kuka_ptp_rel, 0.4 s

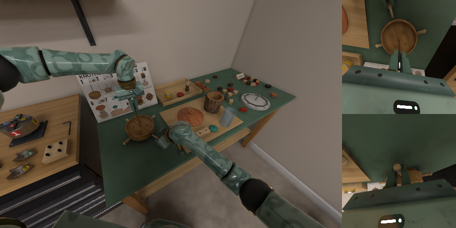R joints 44 0 -58 83 56 -74 15, 475 144 32, 27 58 -77, -91 41 0, 12. L joints 115 43 -116 90 -104 91 -128, 531 267 188, 0 0 -100, -60 80 0, 8. Torso joints 334. Base. Camera 148 14 554, 71 13 -70, 18 -98 0

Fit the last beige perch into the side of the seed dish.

R: PTP_REL {A1 0.27, A2 -0.50, A3 -0.01, A4 -0.49, A5 -0.04, A6 -0.05, A7 0.09}
R: GRIP(0.0)
L: PTP_REL {A1 0.07, A2 0.06, A3 -0.01, A4 0.10, A5 -0.03, A6 0.05, A7 0.02}
L: GRIP(0.0)
